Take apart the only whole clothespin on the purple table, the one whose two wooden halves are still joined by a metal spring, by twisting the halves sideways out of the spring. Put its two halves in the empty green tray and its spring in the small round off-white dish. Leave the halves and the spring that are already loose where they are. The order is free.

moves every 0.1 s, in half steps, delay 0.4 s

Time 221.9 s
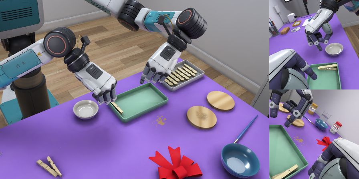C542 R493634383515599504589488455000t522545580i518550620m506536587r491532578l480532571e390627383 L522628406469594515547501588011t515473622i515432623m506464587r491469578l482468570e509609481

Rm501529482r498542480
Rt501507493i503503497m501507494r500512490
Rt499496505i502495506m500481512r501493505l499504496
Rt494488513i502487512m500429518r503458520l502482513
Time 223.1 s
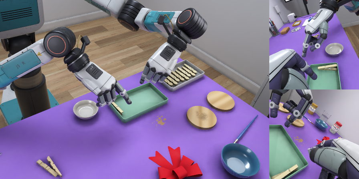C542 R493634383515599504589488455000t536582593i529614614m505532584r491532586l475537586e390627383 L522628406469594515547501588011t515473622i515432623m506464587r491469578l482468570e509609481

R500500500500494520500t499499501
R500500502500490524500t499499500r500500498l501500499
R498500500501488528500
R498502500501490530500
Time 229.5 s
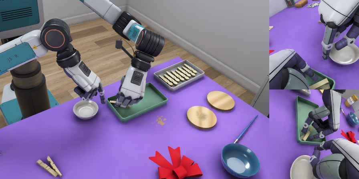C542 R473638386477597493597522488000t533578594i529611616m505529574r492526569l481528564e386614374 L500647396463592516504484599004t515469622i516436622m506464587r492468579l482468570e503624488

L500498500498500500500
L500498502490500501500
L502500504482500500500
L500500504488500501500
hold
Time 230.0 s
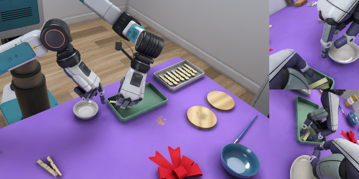C542 R473638386477597493597522488000t533578594i529611616m505529574r492526569l481528564e386614374 L500648396463592516504484599004t515469622i516436622m506464587r492468579l482468570e503625488

L500500500
hold
hold
hold
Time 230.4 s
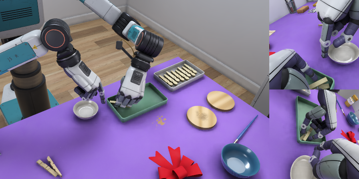C542 R473638386477597493597522488000t533578594i529611616m505529574r492526569l481528564e386614374 L500648396463592508504493600004t515469622i516436622m506464587r492469579l482468570e503627492

hold
L498500500
L498500500498500500500
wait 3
Lt500495500i499497501
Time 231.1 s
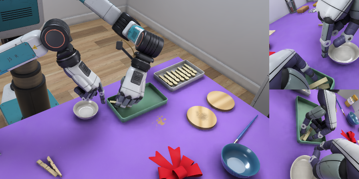C542 R473638386477597493597522488000t533578594i529611616m505529574r492526569l481528564e386614374 L500649396463592508504492600004t515469622i516436622m506464587r492469579l482468570e503627492

Lt500494500i499498501
Lt500494500i499500500
Lt500495500i501504500
Lt500496500
Lt500496500
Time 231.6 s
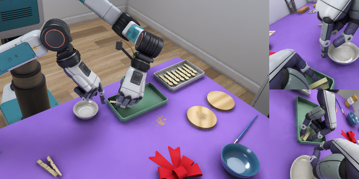C542 R473638386477597493597522488000t533578594i529611616m505529574r492526569l481528564e386614374 L500649396463592508504493600003t515467622i515434623m506464587r492468579l482468570e503627492

Lt500497499i500501500r499500499
Lt500493497i500505499m500501497r500501497l500500498
Lm500502496r500501496l501501497
Lt500492497i501508499m500502496r500501496l501501496
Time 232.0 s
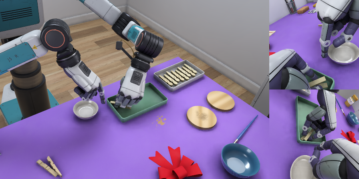C542 R473638386477597493597522488000t533578594i529611616m505529574r492526569l481528564e386614374 L500649396463592508504493600000t515462622i516436623m506464587r492468579l482468570e503627492

Lt500492497m500502496r500501496l502501496
Lt500494498i501505499m501502496r500501496l502500496
Lt500495499i500502500m501502496r500501496l501500497
Lm500502496r500501496
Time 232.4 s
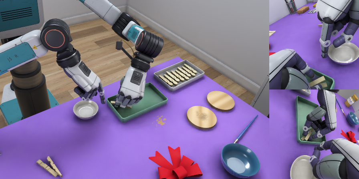C542 R473638386477597493597522488000t533578594i529611616m505529574r492526569l481528564e386614374 L500649396463592508504493600000t516459621i516438622m506464585r492469576l482468568e503627492

Lm500501496r500501496l500500499
Lt500494498i501504499m500501496r500500497
hold
Lm500501496
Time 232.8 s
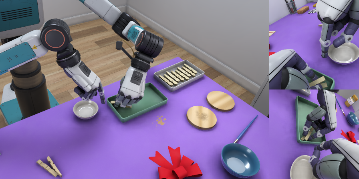C542 R473638386477597493597522488000t533578594i529611616m505529574r492526569l481528564e386614374 L500649396463592508504493600000t516460622i516438622m507465582r492470572l483469563e503627492

hold
hold
L504498500
L508494499
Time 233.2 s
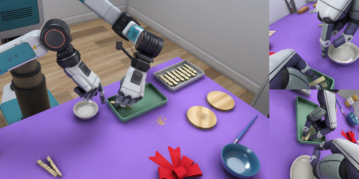C542 R473638386477597493597522488000t533578594i529611616m505529574r492526569l481528564e386614374 L500649396463592508504493600000t516459622i516438622m506466579r492471570l483469562e503627492

R510498505 L518494498500502500500
R521498510500498500500 L526496498500506500500
R533500515500496500500 L532498499500506500500
R539502516500494502500 L532498499500506500500
R543504518500494502500 L530500499500506500500
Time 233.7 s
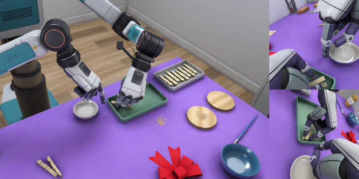C542 R473638386477597493597522488000t533578594i529611616m505529574r492526569l481528564e386614374 L501648396463592508504493600000t516459622i516438622m506466577r492471570l483469562e503627492

R543508518500494500500 L530498497500506500500
R541512518500494500500 L520500496
R537512515500494500500 L509502495500500498500
R529510513 L502504496
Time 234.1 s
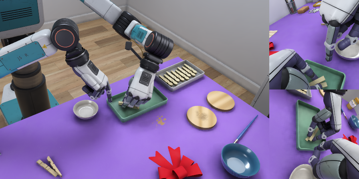C542 R480638388477597492597523491000t533578594i529611616m505529574r492526569l481528564e392613376 L507648396463592510508493599000t516459622i516438622m506466577r492471570l483469562e504624489

R521508510500498500500 L502502496
R512508505
R504508500
hold
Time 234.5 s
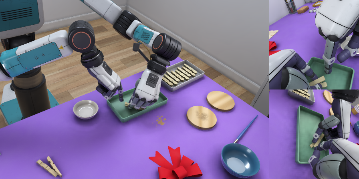C542 R488640392476597491597523495000t533578594i529611616m505529574r492526569l481528564e400612381 L512648395463592511511493599000t516459622i516438622m506466577r492471570l483469562e504622486

Li500505499r500500498
hold
hold
R500508500
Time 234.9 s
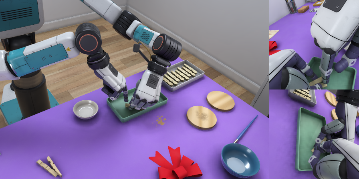C542 R492643393476597491597524496000t533578594i529611616m505529574r492526569l481528564e403612383 L513649394464593511511493599000t516459622i516438622m506466577r492471570l483469562e504622485

R500516500
R500518500i500501499
R500514500i500499500
R502512500i499500500 Lt500494498i501507499m500501499r500500498l501500500
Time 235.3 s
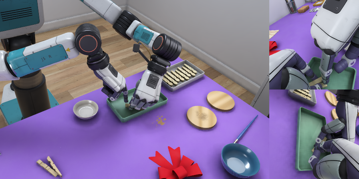C542 R492643393476597491597523496000t533578594i529611616m505529574r492526569l481528564e402612383 L512649394464593511511493599000t516459622i516438622m506466577r492471569l483469562e504622485

R502510500 Lt500492497i501509498m501501497r500500497l501500499
R500514500i499500500 Lt500494498i501508499m501501496r500500496l501500498
R500518498 Lt500496499i501505499m500501498r499500497l501499499
Lt500495499i501506499r499500499l501499501
